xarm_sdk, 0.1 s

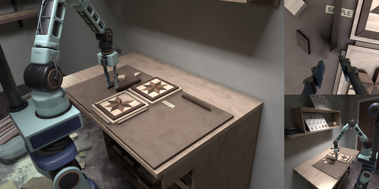R 419 191 81, -1 -2 -100, 42 -91 1, 41. Base. Camera -188 -957 736, 49 71 -50, 78 -61 -10
arm.set_servo_cartesian([419.0, 191.3, 80.6, 179.3, 0.8, 24.7])
arm.set_gripper_position(255)
base.move(0.0, 0.0, 0.0)

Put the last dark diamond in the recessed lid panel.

arm.set_servo_cartesian([439.0, 241.4, 76.8, 179.3, 0.2, 16.6])
base.move(-0.1, 0.0, 0.0)
